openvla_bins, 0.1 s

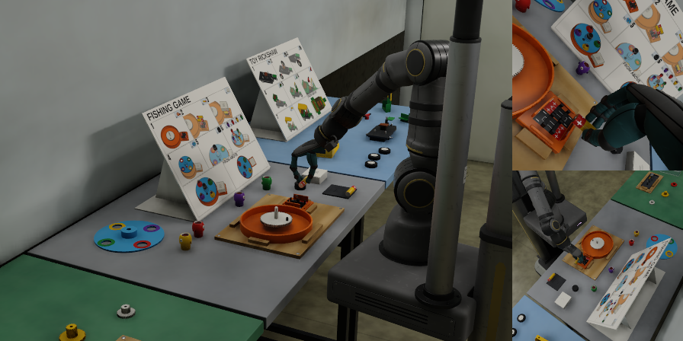R 123 21 1827, 1 93 37, -89 -16 43, 9, tips 13 27 104, 20 48 106, 6 50 105. Base. Camera 761, 0 -93 -36

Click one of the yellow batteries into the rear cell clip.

124 135 126 128 128 128 0 128 128 128 128 128 128 128 128 128 128 128 128
